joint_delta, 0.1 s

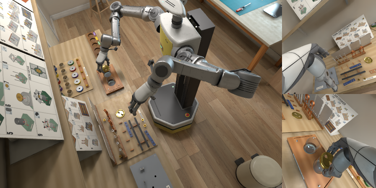R joints 57 64 -67 130 48 -59 49, 574 -147 953, 0 0 -100, 80 60 0, 60, tips 12 13 134, 26 88 135, 7 89 135, -11 47 60. L joints 61 126 -30 136 104 -73 57, 423 440 1287, 0 0 -100, -96 -26 0, 104, tips 9 10 133, 25 -112 135, 6 -113 135, -11 -113 131. Torso joints 727. Base. Camera 495 854 2061, -9 -51 -85, -95 30 -8

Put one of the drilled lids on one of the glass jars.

R491496497498488503501485t500519498i499491500m500490499r500499500 B500500500
